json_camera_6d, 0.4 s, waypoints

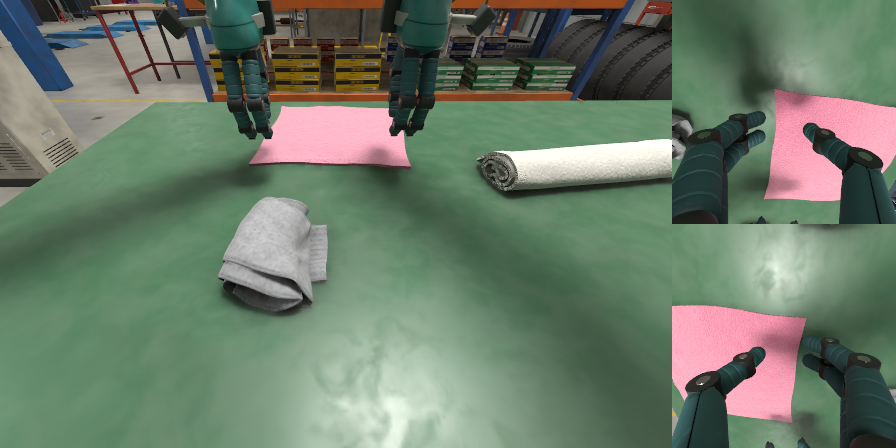R 94 -160 384, -4 68 73, 6 73 -68, 40, tips 0 -29 145, 12 28 146, -12 28 146. L -110 -155 380, 3 68 73, -4 -73 68, 41, tips 0 30 145, 12 -28 147, -12 -28 147. Base. Head 0 43. Camera 1038, 0 -73 -68
{"right": {"position": [0.094, -0.160, 0.384], "rotation": [0.997, -0.020, 0.074, 0.065, 0.734, -0.677], "gripper": 0.040, "thumb": [0.000, -0.029, 0.145], "index": [0.012, 0.028, 0.146], "middle": [-0.012, 0.028, 0.146]}, "left": {"position": [-0.110, -0.155, 0.380], "rotation": [-0.999, 0.046, -0.005, -0.037, -0.734, 0.679], "gripper": 0.041, "thumb": [0.000, 0.030, 0.145], "index": [0.012, -0.028, 0.147], "middle": [-0.012, -0.028, 0.147]}, "base": [0.000, 0.000, 0.000], "head": [0.000, 0.749]}

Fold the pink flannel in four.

{"right": {"position": [0.088, -0.115, 0.413], "rotation": [0.999, 0.035, 0.003, -0.023, 0.707, -0.707], "gripper": 0.041, "thumb": [0.000, -0.030, 0.145], "index": [0.012, 0.029, 0.146], "middle": [-0.012, 0.029, 0.146]}, "left": {"position": [-0.114, -0.120, 0.418], "rotation": [-0.998, -0.020, 0.055, 0.053, -0.703, 0.710], "gripper": 0.042, "thumb": [0.000, 0.030, 0.145], "index": [0.012, -0.029, 0.146], "middle": [-0.012, -0.029, 0.146]}, "base": [0.000, 0.000, 0.000], "head": [0.000, 0.749]}
